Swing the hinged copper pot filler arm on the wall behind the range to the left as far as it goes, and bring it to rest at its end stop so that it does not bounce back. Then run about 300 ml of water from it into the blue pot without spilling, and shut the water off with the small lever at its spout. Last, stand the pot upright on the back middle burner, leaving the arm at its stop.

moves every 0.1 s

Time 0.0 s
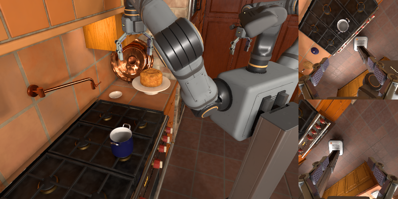C533 R631595524500600500589500545106e677527457 L486564425500600500589500545106e515531352

R501499499 L501499499
R501501499 L501501499
R501507499e499507500 L501507499e500507501
R501515499e499516500 L501515499e500516501
R501524498e500524500 L501524498e499525500
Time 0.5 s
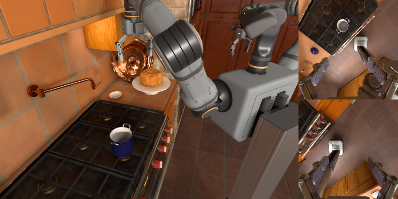C533 R631597524500600500589500545106e677529457 L486566425500600500589500545106e515533352

R500531499e501529502 L500532498e497530498
R500533499e501530502 L500533499e496532498
R500532499e501530502 L500532499e498530499
R501529499e500529501 L501528499e500528500
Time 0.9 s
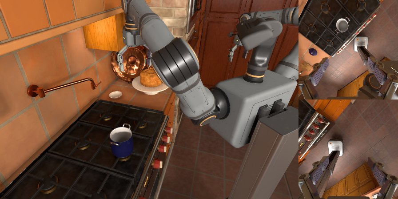C533 R631605524500600500589500545106e678538458 L486575425500600500589500545106e514542352

R501528498e500529501 L501528498e500528500
R501527498e499528500 L502527498e501528501
R501527498e499529500 L501528498e500528501
R501528499e499529500 L501528499e501528501
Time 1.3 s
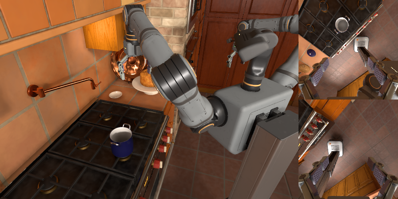C533 R631616524500600500589500545106e678547458 L486585425500600500589500545106e514551352

R501526499e499528500 L500526499e502527502
R501522499e497526498 L500521499e504524503
Re497518498 L501513499e504517503
R501506499
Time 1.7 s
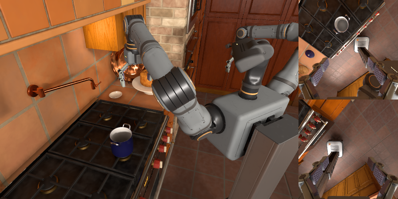C533 R631623524500600500589500545106e677555457 L486593425500600500589500545106e515559352

hold
hold
hold
hold
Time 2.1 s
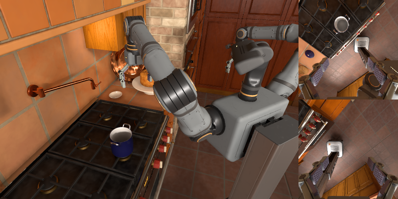C533 R631623524500600500589500545106e677556457 L486593425500600500589500545106e515560353

L495505504503496502500
L489510510506492505500
L480517519511486508500
L473521526515481511487
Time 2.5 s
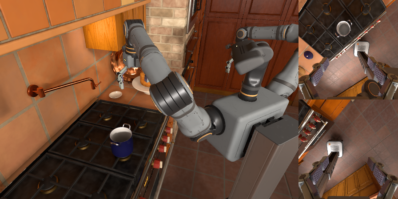C533 R632624524500600500589500545106e677556457 L482597429494600506585501553106e513562352

L466523535519476511500
L461522543522473510473
L457520549524471507500
L453518552524470503471
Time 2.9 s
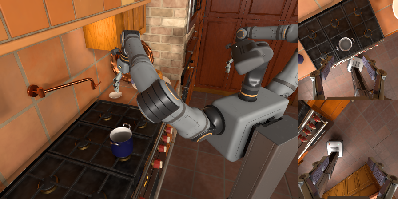C533 R631623524500600500589500545106e677556457 L470604442481595524566494575077e505567352

L449517552523469500500
L445516550522468497496
L441515547521468496500
L438515544521467495487
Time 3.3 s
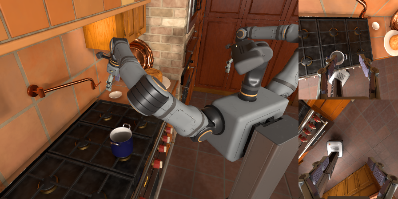C533 R631624524500600500589500545106e677556457 L453609458473589537537474589064e499567360

L435515541521467494500
L433515539522467494500
L432515537523468495500
L433514535523469496500
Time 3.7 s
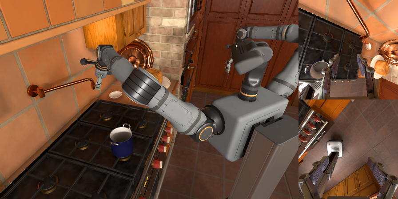C533 R631624524500600500589500545106e677556457 L432614470465582546503452588052e493567372

L435511533525470496500
L437509530526471497500
L441506528527472497500
L445504525527475498500
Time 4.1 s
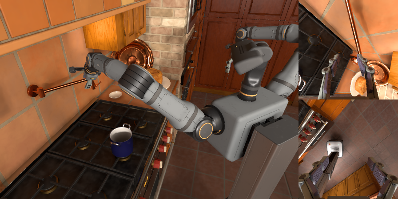C533 R631624524500600500589500545106e677556457 L412618480453571553476432569052e489569384

L454501520524479499500
L464500516520483499500
L478499510513489500500
hold
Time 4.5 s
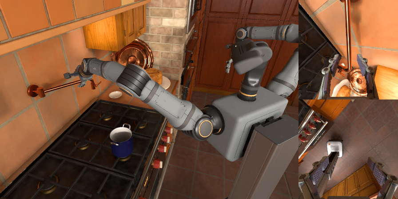C533 R631624524500600500589500545106e677556457 L401619485445560557464421549052e486572391

L497498501
hold
hold
hold
hold
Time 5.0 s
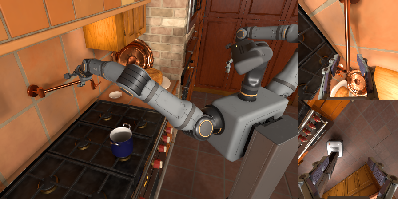C533 R631624524500600500589500545106e677556457 L401618485444559558464420547052e486572392

L501499499
L502498498
hold
hold
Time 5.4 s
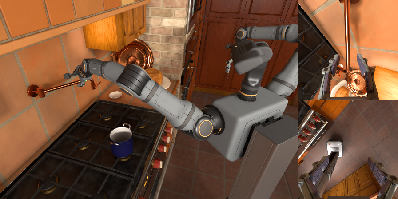C533 R631624524500600500589500545106e677556457 L400618485444559558464420547052e486572392

hold
hold
L496505504500500500493
L490511511500500500490
L483519519
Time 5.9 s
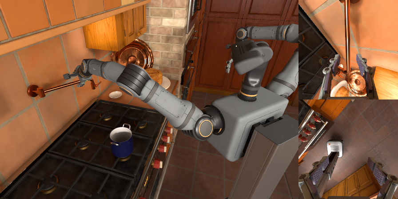C533 R631623524500600500589500545106e677556457 L399619486444559558464420547044e486573394

L479523523500500500489
L480522521
L485516516500500500475
L492509509
